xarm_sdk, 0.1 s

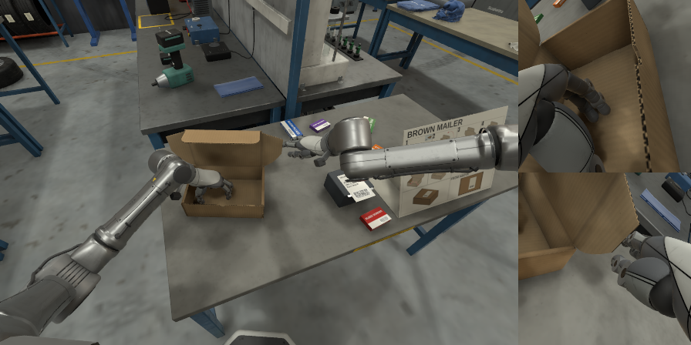R 630 -109 149, 1 0 -100, 80 60 1, 38, tips 30 104 101, 27 155 104, 5 162 114, -19 156 105. L 586 187 18, 1 -1 -100, -40 92 -1, 73, tips 11 -5 134, 25 -94 135, 6 -95 135, -11 -43 71. Base. Head 3 49. Camera 130 3 699, 65 4 -76, 6 -100 0
right.set_servo_cartesian([630.3, -108.6, 149.0, 179.7, 0.1, 126.6])
right.set_gripper_position(313)
right.move_thumb(30.4, 104.3, 100.9)
right.move_index(27.0, 154.9, 104.4)
right.move_middle(4.9, 162.4, 114.4)
right.move_ring(-18.9, 156.3, 105.0)
left.set_servo_cartesian([585.7, 187.2, 17.7, -179.5, 0.3, -156.5])
left.set_gripper_position(602)
left.move_thumb(11.1, -5.0, 133.6)
left.move_index(25.4, -94.3, 135.2)
left.move_middle(6.4, -95.0, 134.6)
left.move_ring(-10.7, -43.4, 70.5)
base.move(0.0, 0.0, 0.0)
head.move(3.4, 49.1)

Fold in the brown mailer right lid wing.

right.set_servo_cartesian([610.7, -99.6, 148.1, 179.7, 0.0, 125.6])
right.set_gripper_position(314)
right.move_thumb(30.9, 104.3, 100.9)
right.move_index(28.7, 155.0, 104.2)
right.move_middle(4.8, 165.0, 111.1)
right.move_ring(-18.8, 155.7, 105.6)
left.set_servo_cartesian([583.8, 187.9, 4.9, -178.6, -0.2, -156.6])
left.set_gripper_position(597)
left.move_thumb(11.4, -6.3, 134.1)
left.move_index(25.3, -94.9, 135.3)
left.move_middle(6.5, -95.1, 135.2)
left.move_ring(-10.7, -43.3, 70.6)
base.move(0.0, -0.1, 0.0)
head.move(3.3, 49.1)
